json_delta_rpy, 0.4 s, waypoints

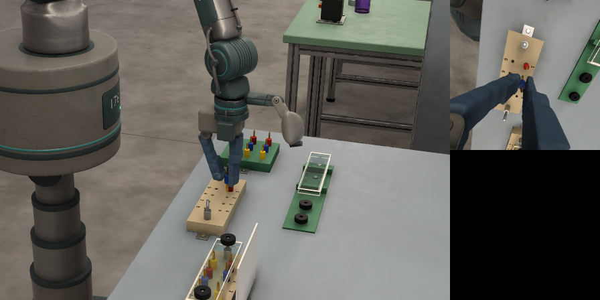R 479 -317 68, 2 -1 -100, 99 -14 2, 11. Camera 601 -1638 752, -9 90 -43, 99 11 3

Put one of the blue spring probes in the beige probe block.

{"arm": {"position": {"x": 0.4, "y": 0.6, "z": -7.2}, "rotation": {"roll": -0.4, "pitch": 0.6, "yaw": 0.0}, "grip": 0.09}}
